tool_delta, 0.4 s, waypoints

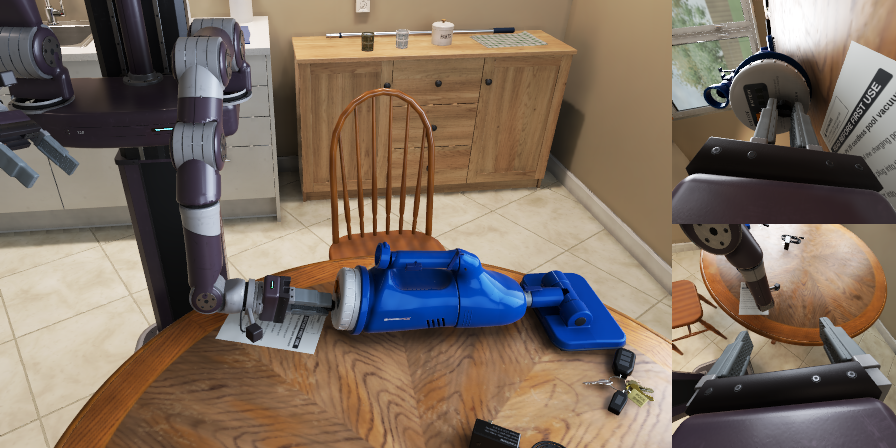R -482 420 813, 74 60 -30, -17 -27 -95, 94. L -23 708 805, 98 20 8, -21 94 28, 22. Camera 769, 0 54 84, 100 0 0

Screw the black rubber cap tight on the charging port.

R500500500 L501500500499501551511
